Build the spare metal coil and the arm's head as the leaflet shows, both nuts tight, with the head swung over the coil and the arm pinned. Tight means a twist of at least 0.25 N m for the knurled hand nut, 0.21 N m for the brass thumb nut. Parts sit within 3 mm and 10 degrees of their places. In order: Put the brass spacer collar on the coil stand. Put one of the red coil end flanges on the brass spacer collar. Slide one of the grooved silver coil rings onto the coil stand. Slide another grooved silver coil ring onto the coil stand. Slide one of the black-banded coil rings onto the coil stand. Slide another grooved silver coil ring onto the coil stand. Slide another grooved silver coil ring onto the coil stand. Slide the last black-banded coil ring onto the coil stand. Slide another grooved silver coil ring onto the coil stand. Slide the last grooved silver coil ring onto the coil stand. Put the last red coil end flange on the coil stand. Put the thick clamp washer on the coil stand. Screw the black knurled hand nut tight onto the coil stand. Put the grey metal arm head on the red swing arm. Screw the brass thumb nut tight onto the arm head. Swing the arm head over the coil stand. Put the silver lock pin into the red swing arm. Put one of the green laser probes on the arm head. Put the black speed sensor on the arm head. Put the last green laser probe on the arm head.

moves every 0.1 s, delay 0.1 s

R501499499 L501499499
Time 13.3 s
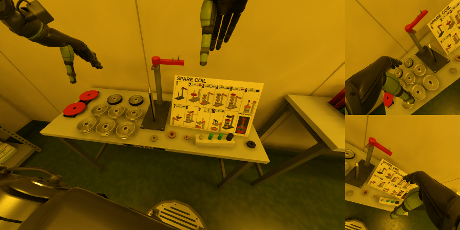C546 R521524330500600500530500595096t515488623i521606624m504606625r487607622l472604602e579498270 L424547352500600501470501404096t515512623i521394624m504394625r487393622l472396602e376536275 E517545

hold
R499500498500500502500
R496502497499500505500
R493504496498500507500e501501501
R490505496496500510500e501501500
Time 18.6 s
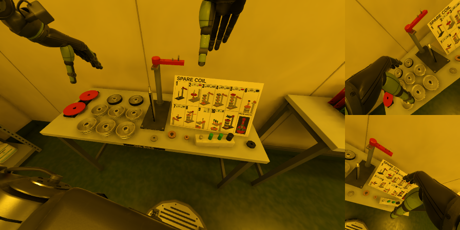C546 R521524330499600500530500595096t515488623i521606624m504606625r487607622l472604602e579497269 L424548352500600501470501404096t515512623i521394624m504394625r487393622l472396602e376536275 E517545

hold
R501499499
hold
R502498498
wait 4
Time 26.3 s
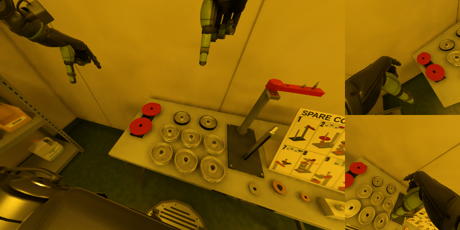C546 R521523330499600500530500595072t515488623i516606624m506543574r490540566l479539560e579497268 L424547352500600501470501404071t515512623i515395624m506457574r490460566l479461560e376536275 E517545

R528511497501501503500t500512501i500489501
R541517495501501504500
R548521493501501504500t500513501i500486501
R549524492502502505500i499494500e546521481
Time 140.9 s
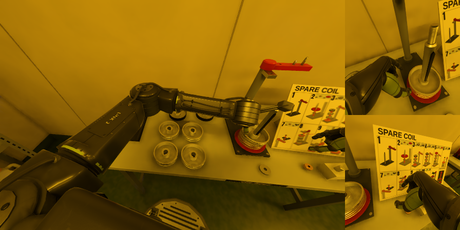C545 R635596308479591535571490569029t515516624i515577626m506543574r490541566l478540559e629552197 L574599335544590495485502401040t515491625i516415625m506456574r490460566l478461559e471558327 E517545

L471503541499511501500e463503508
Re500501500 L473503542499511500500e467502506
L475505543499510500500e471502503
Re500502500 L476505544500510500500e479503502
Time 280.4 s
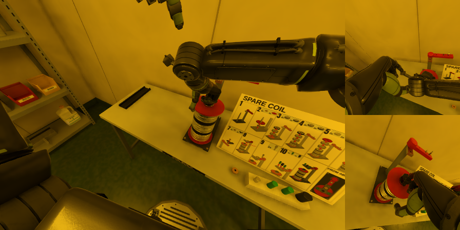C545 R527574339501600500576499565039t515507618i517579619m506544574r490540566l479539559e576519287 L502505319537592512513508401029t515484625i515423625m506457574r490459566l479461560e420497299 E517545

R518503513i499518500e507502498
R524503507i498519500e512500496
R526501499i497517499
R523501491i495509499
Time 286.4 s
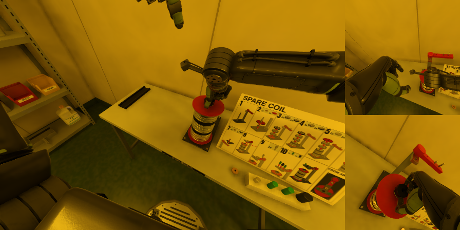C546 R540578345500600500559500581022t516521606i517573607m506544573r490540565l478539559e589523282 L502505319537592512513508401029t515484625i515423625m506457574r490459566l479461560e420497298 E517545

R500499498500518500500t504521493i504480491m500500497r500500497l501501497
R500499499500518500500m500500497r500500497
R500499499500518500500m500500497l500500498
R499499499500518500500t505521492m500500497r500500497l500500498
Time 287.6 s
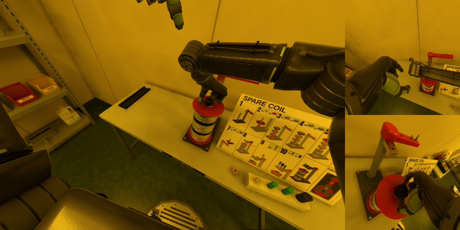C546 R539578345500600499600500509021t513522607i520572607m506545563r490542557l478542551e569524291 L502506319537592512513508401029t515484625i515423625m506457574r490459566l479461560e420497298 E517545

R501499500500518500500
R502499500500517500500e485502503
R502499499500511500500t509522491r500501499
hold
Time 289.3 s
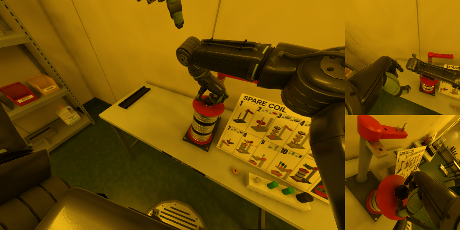C546 R539578345500600500598500483031t515515608i516579608m506543573r490541563l478539556e563525292 L502505319537592512513508401029t515484625i515423625m506457574r490459566l479461560e420497298 E517545

R502487498500499500500r500500502l501500502e499490496
R506478496500497500500m500500501r500500502e502483493
R519480490501491500500r500500502l501500502e521477486
R533488483501485500500l500500502e538472477
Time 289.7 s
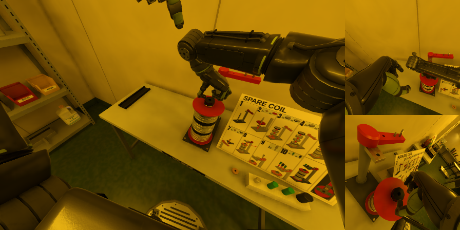C546 R543571343500600500599500489030t516516607i516579608m506544574r490541565l479539558e567518288 L502505319537592512513508401029t515484625i515423625m506457574r490459566l479461560e420497298 E517545

R541495479501483500500e547476473
R542500477500482501500e550486472
R542504478500482501500e551494471
R541507479500482500500e549499469
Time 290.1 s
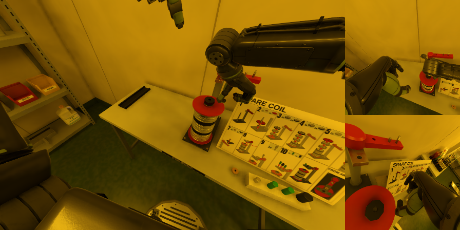C546 R561571335499600501599500517030t516516607i516579608m506544574r490541566l479539559e589511275 L502505319537592512513508401029t515484625i515423625m506457574r490459566l479461560e420497298 E517545

R539510480500482500500
R535512481501483500500
R526512485501487500500
R516511491500492500500
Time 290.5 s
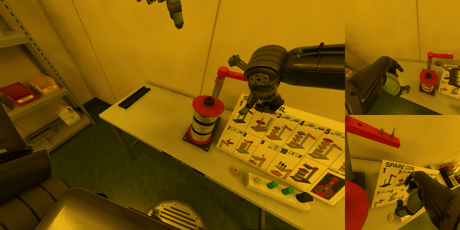C546 R576577327499600502591500541030t516516607i516579608m506544574r490541566l479539559e607514262 L502505319537592512513508401029t515484625i515423625m506457574r490459566l479461560e419497298 E517545

R506506496500496500500
hold
hold
hold
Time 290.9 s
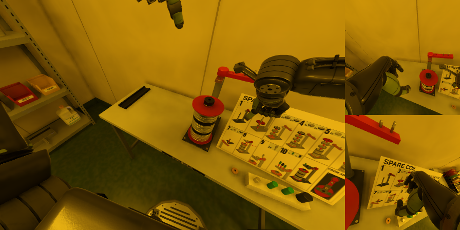C546 R578578326499600502590500544030t516516607i516579608m506544574r490541566l479539559e609515261 L502505319537592512513508401029t515484625i515423625m506457574r490459566l479461560e420497298 E517545

R500499499
B498497503
B494491509
B490484516
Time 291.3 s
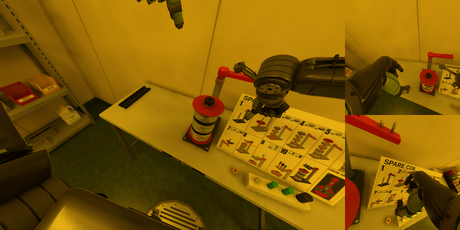C546 R578579326499600502590500544030t516516607i516579608m506544574r490541566l479539559e610515260 L502506319537592512513507401029t515484625i515423625m506457574r490459566l479461560e420497297 E517545

B487478521
B483472527
B480466533
B477460538
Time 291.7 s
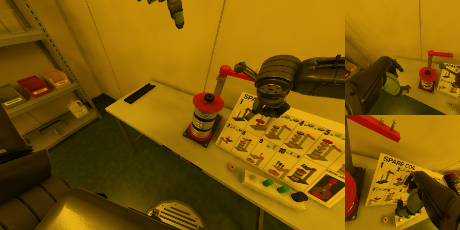C546 R578578326499600502590500544030t516516607i516579608m506544574r490541566l479539559e610515260 L502505318537592512513508401029t515484625i515423625m506457574r490459566l479461560e420497298 E517545

B474456542
B472452547
B470448551
B469445553
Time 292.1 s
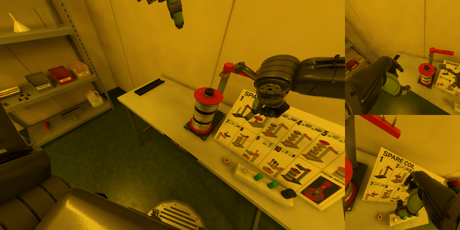C546 R578578326499600502590500544030t516516607i516579608m506544574r490541566l479539559e610515260 L502505319537592512513508401029t515484625i515423625m506457574r490459566l479461560e420497298 E517545

B467442555
B466440557
B466439559
B466439559
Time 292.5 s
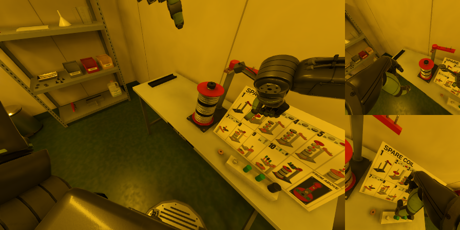C545 R578578327499600502590500544030t516516607i516579608m506544574r490541566l479539559e609515261 L502505319537592512513508401029t515484625i515423625m506457574r490459566l479461560e420497299 E517545

B466439558
B466440557
B467442556
B468445554
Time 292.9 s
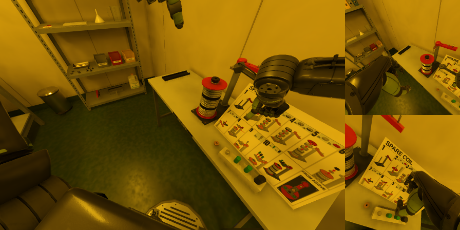C545 R578578327499600502590500544030t516516607i516579608m506544574r490541566l479539559e609515261 L502505319537592512513508401029t515484625i515423625m506457574r490459566l479461560e420497299 E517545

B470448550
B472452546
B475456542
B478461538
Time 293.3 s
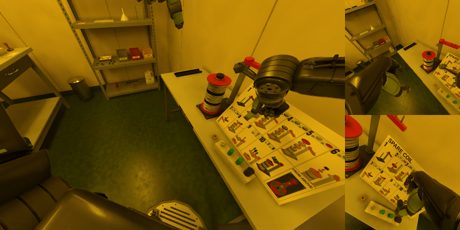C545 R578578327499600502590500544030t516516607i516579608m506544574r490541566l479539559e609516262 L502505319537592512513508401029t515484625i515423625m506457574r490459566l479461560e419497299 E517545

B480466533
B483472527
B487479521
B491485515
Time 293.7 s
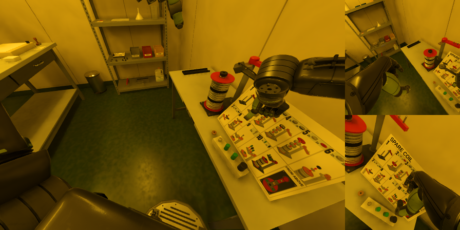C545 R578578327499600502590500544030t516516607i516579608m506544574r490541566l479539559e608516262 L502505319537592513513508401029t515484625i515423625m506457574r490459566l479461560e419497299 E517545

B495491509
hold
hold
hold
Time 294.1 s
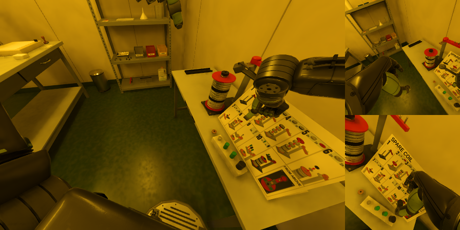C546 R578579327499600502590500544030t516516607i516579608m506544574r490541566l479539559e609515261 L502505319537592512513508401029t515484625i515423625m506457574r490459566l479461560e419497298 E517545

hold
hold
hold
Rt500499502i499501503
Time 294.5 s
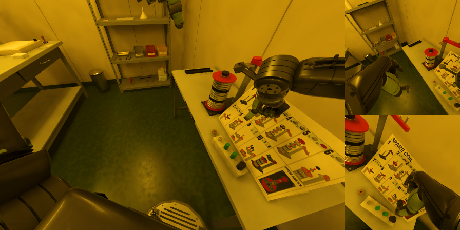C546 R578579326499600502590500544030t516516607i516579608m506544574r490541566l479539559e609515261 L502505319537592512513508401029t515484625i515423625m506457574r490459566l479461560e420497298 E517545

Rt502494510i499508512
Rt502485515i499518516
Rt498477514i500523512
Rt498480507i501514505
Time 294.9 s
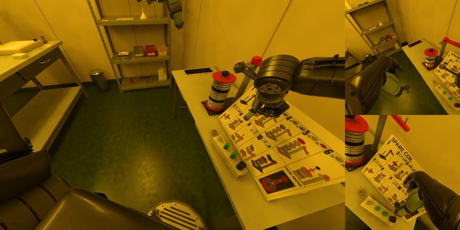C546 R578579326499600502590500544055t517501622i514598624m506544574r490541566l479539559e609515261 L502505319537592512513508401029t515484625i515423625m506457574r490459566l479461560e420497298 E517545

Rt500488501i501508500
Rt500495499
hold
hold
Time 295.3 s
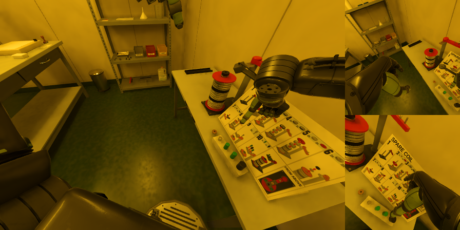C546 R578579326499600502590500544071t516488623i515606624m506544574r490541566l479539559e609515261 L502505319537592512513508401029t515484625i515423625m506457574r490459566l479461560e420497298 E517545

hold
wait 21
R512495498500496500500t500503501i500494502
R525491497500492500500t499511501i499482502
R537485497501488501500
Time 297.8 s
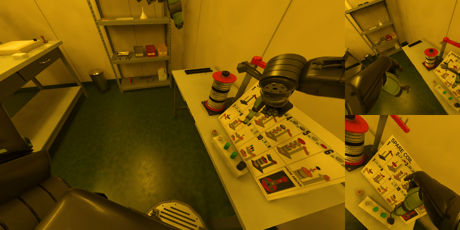C546 R583577326499600502587500549064t516492624i515599626m506544574r490541566l479539559e613517256 L502505319537592512513508401029t515484625i515423625m506457574r490459566l479461560e420497298 E517545

R544479497501485501500t500513500i500489500
R546475498501484500500t500511500i500492500e522509461
R545474500501485500500t500512500i500490500e517509466
R544475501501485500500t500502500i500501500e514511471
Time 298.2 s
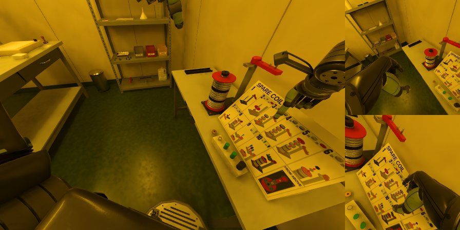C545 R603567326497600502574501567041t515507624i515583626m506544574r490541566l479539559e623521240 L502505319537592512513508401029t515484625i515423625m506457574r490459566l479461560e419497299 E517545

R545478501501484500500t500511499i501492499m500500499r500500499l500500499e512513474
R548485499501484500500t500503500i500497500m499500500r500499500l501500500e511515477
R549494497501484500500t500504500i500496500m500500501e510517480
R546509495501484500500t500506500i500493499m500500501e510520482
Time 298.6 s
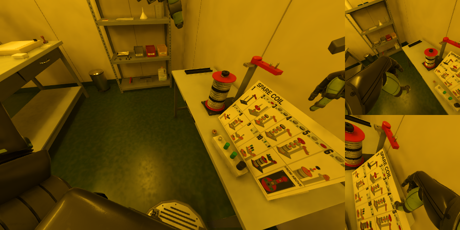C546 R624561326496600502555501583033t515513624i515578626m506543574r490540566l479539559e628527230 L502505319537592512513508401029t515484625i515423625m506457574r490459566l479461560e419497298 E517545

R543522493501484500500t501519497i502481496m500500497r500500497l500501498
R536531492501484500500t500504500i500496500m500500499r500500499l499500500
R530538491501484499500t500496501i500508501m500500501r500500501l500500501
R525542490501484499500i499513502m500500502r500500502
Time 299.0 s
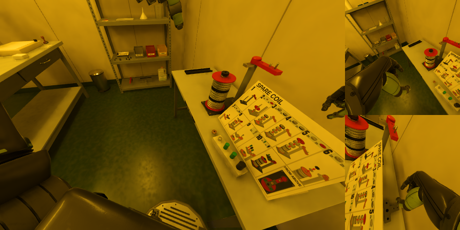C546 R641575322495600501533500594022t515521624i516572625m506543573r490540565l478539559e631538223 L502506319537592512513508401029t515484625i515423625m506457574r490459566l479461560e419497299 E517545

R520543490501484500500t500494500
R517545490500484500500
R516546490500485500500
R515547490501485500500e501513501
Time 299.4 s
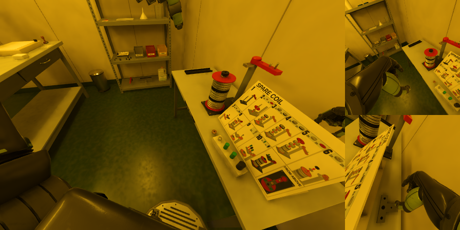C545 R649593319494600500512501599031t515515624i515578626m506543574r490540566l479539560e632544221 L502506319537592512513508401029t515484625i515423625m506457574r490459566l479461560e419497299 E517545

R513547490501485500500e501512506
R512545490500485500500e500514509
R511542490500486500500e500515513
R508532493500489500500
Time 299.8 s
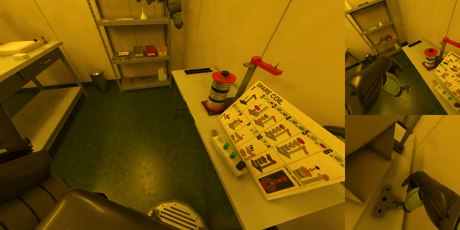C545 R656616314493600499487500599031t515515624i515578626m506543574r490540566l479539560e632552225 L502505319537592512513508401029t515484625i515423625m506457574r490459566l479461560e419497299 E517545

R504521495500492500500
R501509497
hold
hold
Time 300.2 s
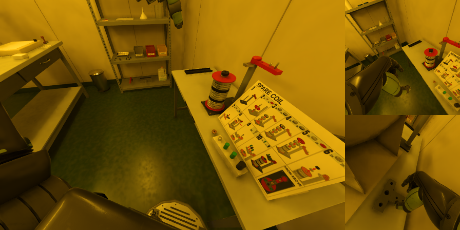C546 R657622313493600498480500598031t515515624i515578626m506543574r490540566l479539560e632554228 L502505319537592512513508401029t515484625i515423625m506457574r490459566l479461560e419497298 E517545

hold
R499499500
R499504500
R499513500
R499518499
